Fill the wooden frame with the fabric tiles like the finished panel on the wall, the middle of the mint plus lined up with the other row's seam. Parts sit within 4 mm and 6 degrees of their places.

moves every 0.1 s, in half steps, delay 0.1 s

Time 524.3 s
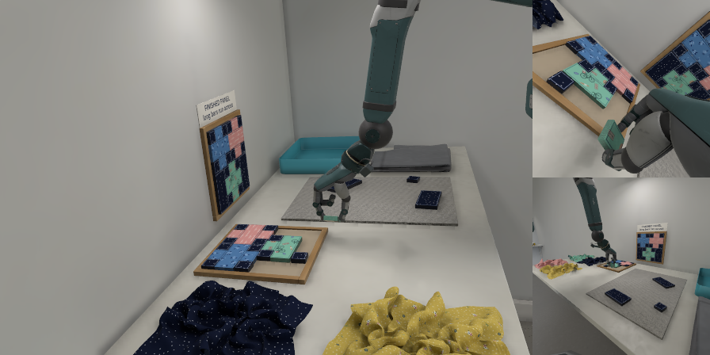C518 R525614507500600500407500536019t515522624i515568625m506544573e577477491

R438518442491498505500
R461530462
R480536480497500503500
R491534487
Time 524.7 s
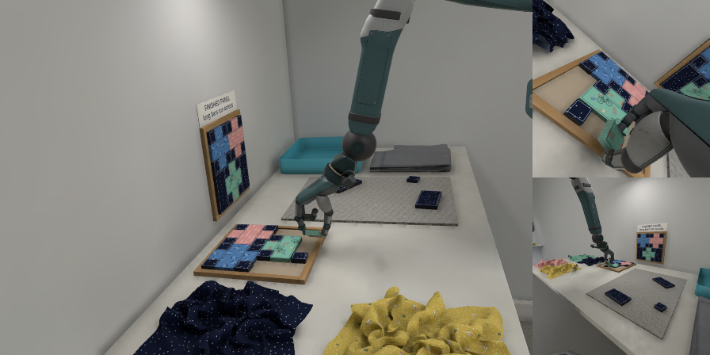C518 R516619499498600495406500535019t515522624i515568625m506544573e573484486

R495528486498500501500
R497520487498500501500
R496512493
hold
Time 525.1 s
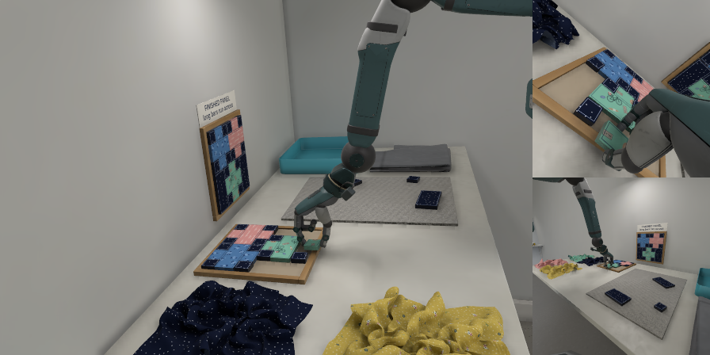C518 R515624496498600494406500535019t515522624i515568625m506544573e571488485

hold
hold
R499496496500498500500
R495494491
